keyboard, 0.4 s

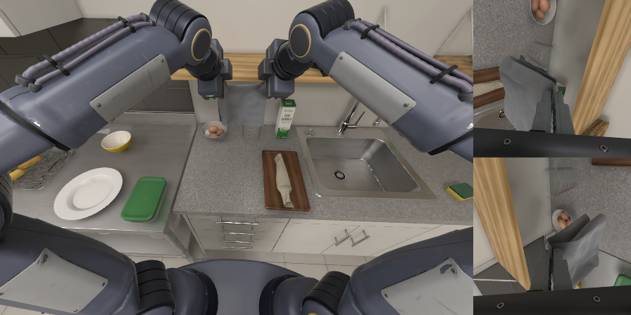R 74 222 464, -22 70 68, 2 70 -71, 3. L -38 221 463, 20 70 69, -1 -70 71, 3. Base. Head 3 48. Camera 695, 0 74 67, 100 0 0

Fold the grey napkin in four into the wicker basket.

R> d6 r52 w16 i10 e2 x1 L> d5 r52 w20 i10 e2 x3
